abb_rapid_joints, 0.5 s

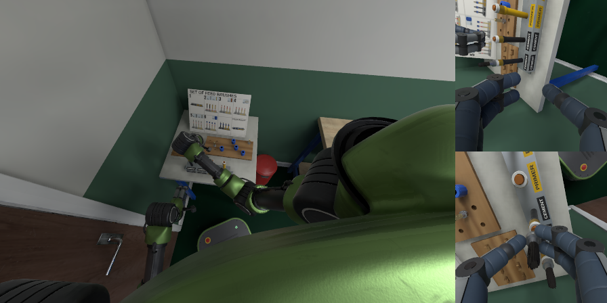R joints -30 13 97 -38 -95 -116, 529 -37 183, 1 0 -100, -74 68 -1, 12, tips 0 -14 145, 12 13 146, -12 16 146. L joints -25 -31 137 0 -98 -1, 350 93 193, 67 -33 -66, -60 29 -75, 26, tips 0 22 145, 12 -21 147, -12 -21 147. Torso joints 785. Base. Head -22 60. Camera 94 -24 924, 46 -19 -86, -38 -92 0
T_ROB_R: MoveAbsJ [-30.3,13.3,97.3,-38.3,-95.1,-115.9], vmax, fine, tool0;
T_ROB_R: g_MoveTo 11.6;
T_ROB_R: Set_thumb [0.0,-14.4,145.3];
T_ROB_R: Set_index [11.5,12.9,146.3];
T_ROB_R: Set_middle [-11.5,15.7,146.4];
T_ROB_L: MoveAbsJ [-25.2,-31.2,137.2,0.2,-97.6,-0.6], vmax, fine, tool0;
T_ROB_L: g_MoveTo 25.7;
T_ROB_L: Set_thumb [0.0,22.0,145.2];
T_ROB_L: Set_index [11.5,-20.8,146.6];
T_ROB_L: Set_middle [-11.5,-20.8,146.6];
Set_torso [785.2];
Set_base [0.0,0.0,0.0];
Set_head [-22.5,59.8];

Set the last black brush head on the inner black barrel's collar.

T_ROB_R: MoveAbsJ [-30.6,13.1,96.4,-38.0,-94.2,-115.1], vmax, fine, tool0;
T_ROB_R: g_MoveTo 7.8;
T_ROB_R: Set_thumb [0.0,-12.1,144.6];
T_ROB_R: Set_index [11.5,11.8,145.9];
T_ROB_R: Set_middle [-11.5,13.5,145.8];
T_ROB_L: g_MoveTo 26.0;
T_ROB_L: Set_thumb [0.0,22.3,145.3];
T_ROB_L: Set_index [11.5,-20.8,147.0];
T_ROB_L: Set_middle [-11.5,-20.8,147.0];
Set_base [0.0,-0.1,0.0];
Set_head [-22.3,59.7];
